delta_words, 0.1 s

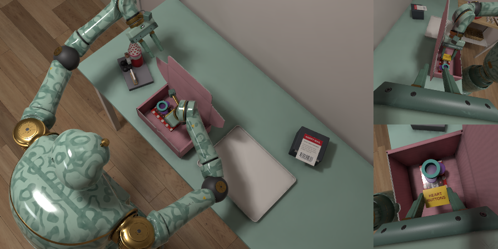R -45 1370 597, -29 91 31, 72 0 69, 54. L -108 1181 783, 53 64 -56, -73 0 -69, 35. Base. Camera 1439, 1 93 38, 100 -1 0

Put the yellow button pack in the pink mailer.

R left 7 down 20 away 5 close 2 L right 0 tipaway 0 B500500500
